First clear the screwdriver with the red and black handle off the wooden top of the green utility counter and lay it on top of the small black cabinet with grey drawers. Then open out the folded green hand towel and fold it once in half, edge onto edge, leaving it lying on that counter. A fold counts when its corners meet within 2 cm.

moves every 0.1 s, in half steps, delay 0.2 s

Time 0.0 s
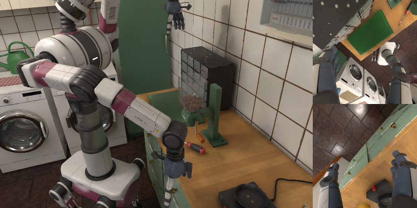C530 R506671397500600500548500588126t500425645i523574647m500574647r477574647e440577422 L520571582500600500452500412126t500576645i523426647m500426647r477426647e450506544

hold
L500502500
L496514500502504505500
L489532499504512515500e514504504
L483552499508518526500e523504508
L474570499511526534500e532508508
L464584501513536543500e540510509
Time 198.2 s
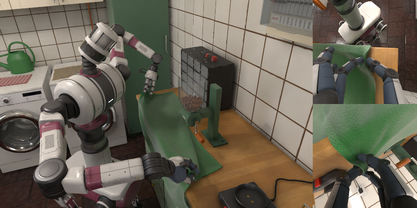C530 R524677419563563545481456588000t500496645i523494643m500513649r477494643e408640384 L470676609459583462471527592002t500511644i523422645m500491646r477422645e428585644

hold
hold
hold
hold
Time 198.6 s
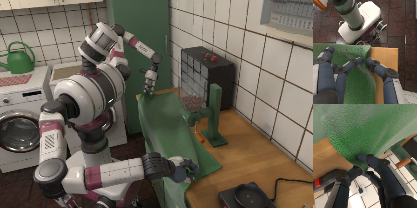C530 R524677419563563545481456588000t500496645i523494643m500513649r477494643e408640384 L470676609459583462471527592002t500511644i523422645m500491646r477422645e428585644

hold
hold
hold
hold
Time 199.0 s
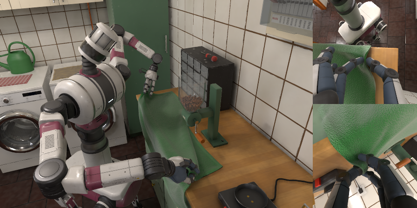C530 R524677419563563545481456588000t500496645i523494643m500513649r477494643e408640384 L470676609459583462471527592002t500511644i523422645m500491646r477422645e428585644

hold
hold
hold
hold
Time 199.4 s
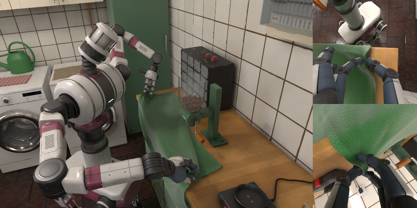C530 R524677419563563545481456588000t500496645i523494643m500513649r477494643e408640384 L470676609459583462471527592002t500511644i523422645m500491646r477422645e428585644

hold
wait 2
L498500508499500502500
L496498514498502504500
L494498517498502504500
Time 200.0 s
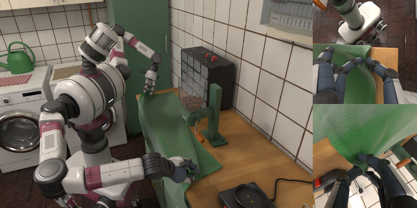C530 R524677419563563545481456588000t500496645i523494643m500513649r477494643e408640384 L470676609459583462471527592002t500511644i523422645m500491646r477422645e428585644

L496498518498500504500
L497498516498500504500
L498500514
L498500508
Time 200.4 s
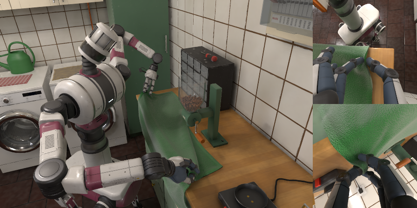C530 R524677419563563545481456588000t500496645i523494643m500513649r477494643e408640384 L469676613457581461470528591003t500511644i523422645m500491646r477422645e428586645

hold
hold
hold
hold
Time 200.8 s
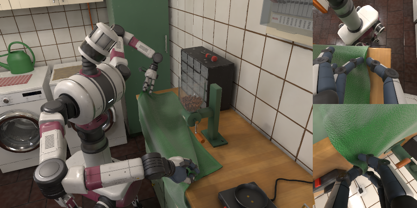C530 R524677419563563545481456588000t500496645i523494643m500513649r477494643e408640384 L469676614456581461470528591003t500511644i523422645m500491646r477422645e428586645

hold
hold
hold
hold
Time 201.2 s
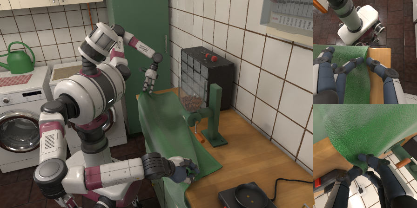C530 R524677419563563545481456588000t500496645i523494643m500513649r477494643e408640384 L469676614456581461470528591003t500511644i523422645m500491646r477422645e428586645

hold
hold
R492498498 L491498500497500503500
R481496498 L483498499493500506500
R469494497498500499500 L474496499491500509500
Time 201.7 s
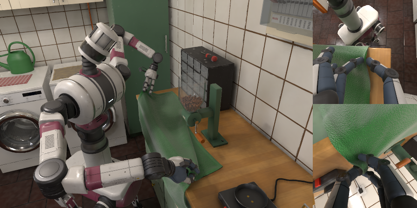C530 R523677419563563545481456588000t500496645i523494643m500513649r477494643e407640383 L468676614456580460470528591003t500511644i523422645m500491646r477422645e427586645

R462494496e465500490 L468496498488500512500
R458494496497500501500 L463496499485500513500
R456494495497500501500 L461494500485498513500
R453492496497498501500 L459494499485498513500
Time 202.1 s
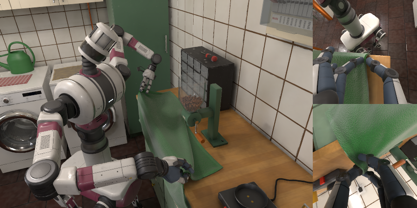C530 R516676418563563544481458589000t500496645i523494643m500513649r477494643e400639381 L461675613450573454468534588003t500511644i523422645m500491646r477422645e426587645

R453492496497498501500 L457494498485500513500e495498498
R453492496497500501500 L458494496484500515500e499498497
R454492494497500501500 L459494499484500515500t500495498m500510496
R454492494497498501500 L459494499485498513500t500496499m500509497
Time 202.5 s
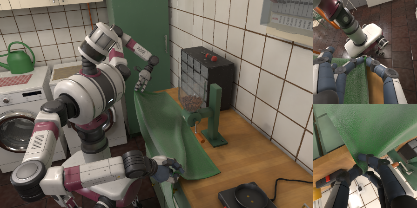C530 R506674417563565543481460589000t500496645i523494643m500513649r477494643e391637380 L452673613444562446463540584003t500511644i523422645m500491646r477422645e424587644

R455492497497498501500 L460494497485498513500t500495498m500510496
R458494496497500501500 L463496499485500513500m500509496
R462494496497500501500 L468498498488500512500
R470494497 L474498499491500509500
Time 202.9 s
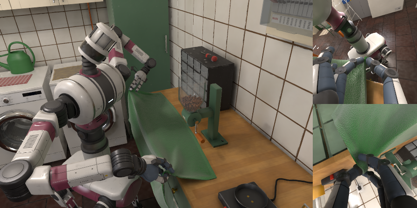C530 R496673417563566542480461590000t500496645i523494643m500513649r477494643e382635379 L444672612439550439458545579002t500511644i523422645m500491646r477422645e423588645

R479496497 L480496500493500506500
R490498498 L489498499
L497500501499500502500
hold
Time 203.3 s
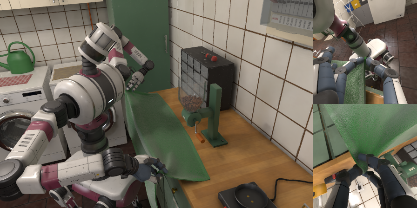C530 R492672416563566541480462590000t500496645i523494643m500513649r477494643e377634379 L440672612437544436456548576002t500511644i523422645m500491646r477422645e422588645

hold
R500500500498500499500
hold
hold
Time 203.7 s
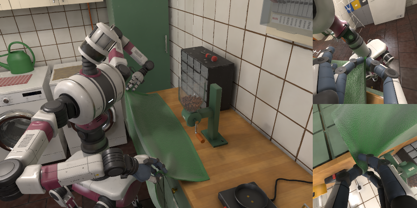C530 R492672416562566541480462590000t500496645i523494643m500513649r477494643e377634379 L440672612437544436456547576002t500511644i523422645m500491646r477422645e422588645

hold
hold
hold
hold
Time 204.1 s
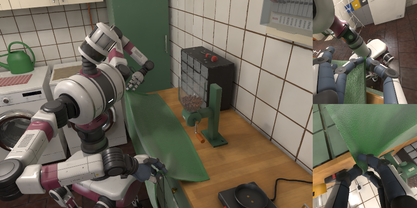C530 R492672416563566541480463591000t500496645i523494643m500513649r477494643e377634379 L440672612437544436456547576002t500511644i523422645m500491646r477422645e422588645

hold
hold
hold
hold
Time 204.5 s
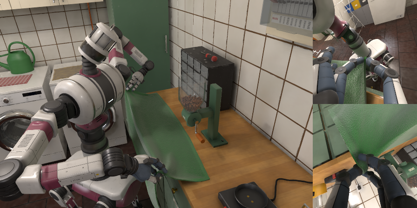C530 R492672416563566541480463591000t500496645i523494643m500513649r477494643e377634379 L440672612437544436456547576002t500511644i523422645m500491646r477422645e422588645

hold
hold
hold
hold
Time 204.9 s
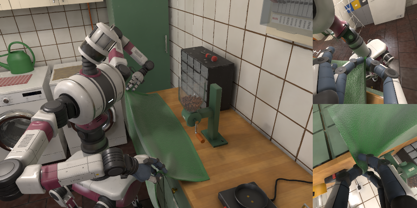C530 R492672416563566541480463591000t500496645i523494643m500513649r477494643e377634379 L440672612437544436456547576002t500511644i523422645m500491646r477422645e422588645

hold
hold
hold
R498494499 L500498500
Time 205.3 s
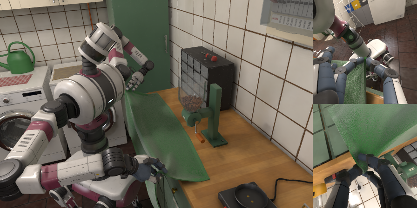C530 R492672416563566541480463591000t500496645i523494643m500513649r477494643e377634379 L440672612437544436456547576002t500511644i523422645m500491646r477422645e422588645

R498484499e498480504 L498490499e492496507
R498470499e498456505 L497480501499500497500e483492514
R497460501499500497500e496436509 L497468503e477486520
R497454501e498428510 L499458502e478482523
